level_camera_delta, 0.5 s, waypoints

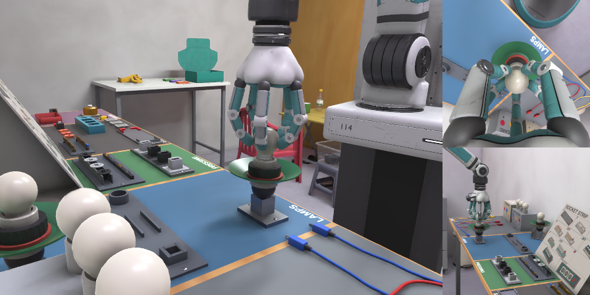R 77 145 570, -1 100 0, 33 0 -94, 39, tips 0 -27 145, 26 -8 146, 17 23 146, -17 23 145, -25 -8 146. Camera 289, 0 28 96, 100 -2 0

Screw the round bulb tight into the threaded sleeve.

R502502501500619500485t500510496i483506492m489485492r509487493l518504491
